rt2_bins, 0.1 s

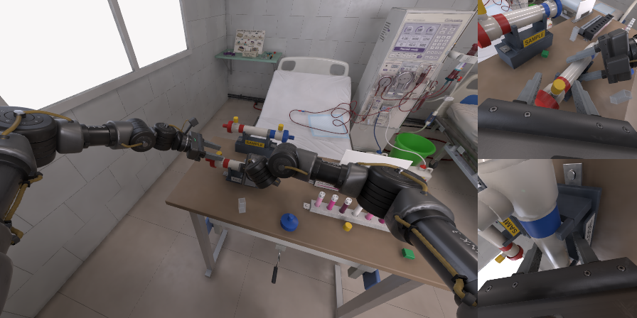R 662 54 56, 70 29 -65, -70 13 -70, 54. L 678 162 116, 31 -81 -50, -94 -35 -2, 54. Base. Camera 133 11 576, 74 10 -66, 13 -99 0

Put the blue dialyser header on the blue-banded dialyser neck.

0 127 129 131 128 128 128 130 128 128 136 128 128 128 129 128 128 128
